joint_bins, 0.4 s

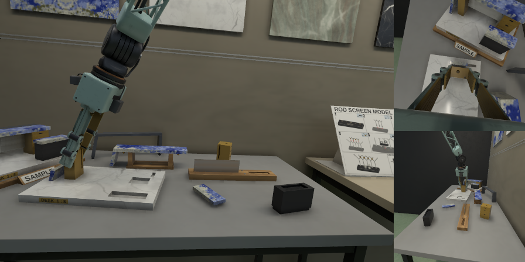R joints 38 60 81 34 22 -61, 895 -576 936, 40 -5 -91, -12 -99 0, 49. Torso joints 266. Camera 627 94 1151, -12 -97 -19, -99 11 7

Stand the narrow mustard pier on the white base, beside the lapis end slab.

128 128 127 128 129 129 95 128
